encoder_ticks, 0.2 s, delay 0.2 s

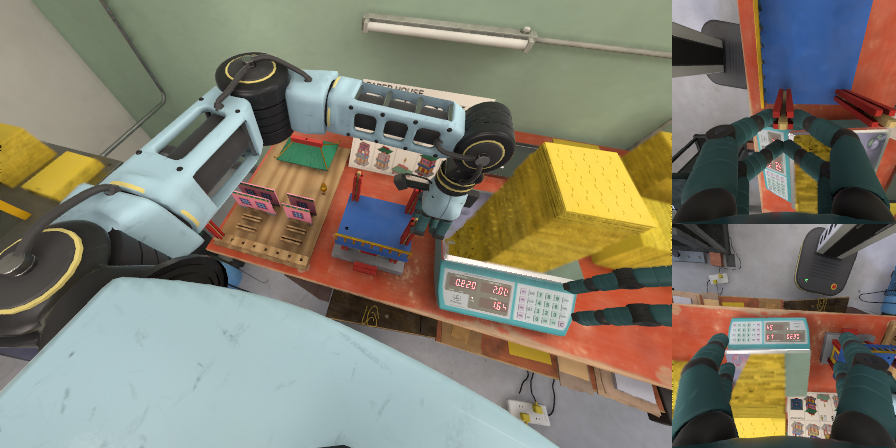R joints 150 83 -120 136 -63 105 133, 302 -282 1195, 0 0 -100, -21 98 0, 112, tips 19 -66 131, 19 66 131, -19 66 131, -19 -66 131. L joints 92 10 -92 93 -87 88 91, 410 -43 1056, -2 0 -100, 99 15 -2, 13, tips 19 14 130, 19 -15 131, -19 -6 127, -19 5 127. Torso joints 792. Base. Head 25 60. Camera 114 26 1475, 45 21 -87, 43 -91 0
3752,2987,685,3597,1327,3244,3559,112,19,-66,131,19,66,131,-19,66,131,-19,-66,131,3093,2164,998,3104,1055,3048,3086,13,19,14,130,19,-15,131,-19,-6,127,-19,5,127,792,0,0,2048,2334,2730

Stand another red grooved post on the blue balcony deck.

3752,2987,685,3596,1327,3244,3559,112,19,-66,131,19,66,131,-19,66,131,-19,-66,131,3083,2163,988,3104,1044,3038,3087,0,19,-1,124,19,9,119,-19,7,121,-19,-8,120,792,0,0,2048,2334,2730
